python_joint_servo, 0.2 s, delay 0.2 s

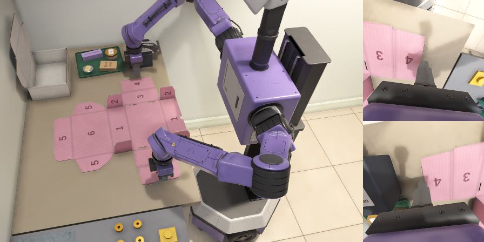R joints 144 61 32 113 -45 -89 59, 458 -321 37, 0 1 -100, -5 100 1, 0. L joints 142 51 36 120 -43 -81 76, 431 236 38, -1 -1 -100, -5 100 -1, 0. Torso joints 602. Base. Camera 526 818 1047, -16 -62 -77, -98 20 4
right.servo_j([2.507, 1.072, 0.561, 1.964, -0.782, -1.549, 1.034])
right.gripper.move(0.000)
left.servo_j([2.482, 0.895, 0.633, 2.101, -0.757, -1.420, 1.323])
left.gripper.move(0.000)
torso.move(0.602)
base.move(0.000, 0.000, 0.000)

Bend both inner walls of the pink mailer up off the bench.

right.servo_j([2.436, 1.076, 0.553, 1.933, -0.853, -1.482, 0.988])
left.servo_j([2.418, 0.906, 0.611, 2.086, -0.843, -1.366, 1.297])
